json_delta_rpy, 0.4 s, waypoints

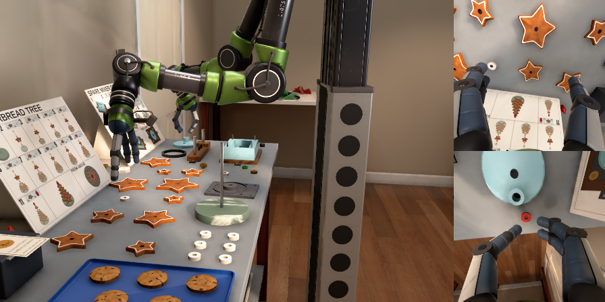R 425 -521 905, 7 -4 -100, 99 -11 7, 24, tips 0 -21 146, 12 20 147, -12 20 147. L 484 330 987, 0 0 -100, 5 100 0, 126, tips 0 75 145, 12 -74 147, -12 -74 147. Base. Camera 211 1406 1302, 2 -97 -25, -100 -2 1

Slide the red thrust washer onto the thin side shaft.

{"right": {"position": {"x": -3.0, "y": 1.1, "z": -36.1}, "rotation": {"roll": 2.6, "pitch": 3.6, "yaw": -1.6}, "thumb": {"thumb_x": 0.0, "thumb_y": -0.1, "thumb_z": 0.0}, "index": {"index_x": 0.0, "index_y": 0.1, "index_z": 0.0}, "middle": {"middle_x": 0.0, "middle_y": 0.1, "middle_z": -0.1}}, "left": {"middle": {"middle_x": 0.0, "middle_y": -0.1, "middle_z": 0.0}}, "base": {"forward": 0.2, "left": -0.1, "turn_left": 0.0}}
